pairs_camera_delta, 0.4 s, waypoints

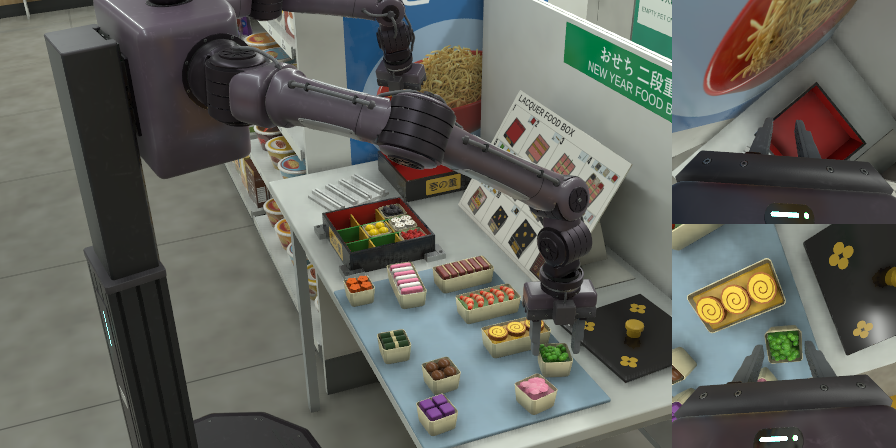R 373 207 1447, 6 86 50, 100 -5 -3, 57. L 175 -294 2113, 20 67 72, 89 18 -42, 30. Base. Camera 980, -6 -87 -50

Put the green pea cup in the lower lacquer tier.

R: position x=+0 y=+5 z=+3 rotation rx=-0.4 ry=+0.1 rz=+0.0 grip=-6 | L: position x=+0 y=+0 z=+0 | base forward=+0 left=+0 turn_left=+0.0
